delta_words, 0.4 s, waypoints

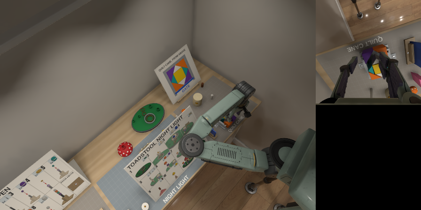R 308 1047 524, 0 100 0, -91 0 -42, 58. Base. Camera 1119, -10 86 51, 99 11 0

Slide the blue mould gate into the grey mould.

R left 13 away 3 ccw 36 open 53 B500500500
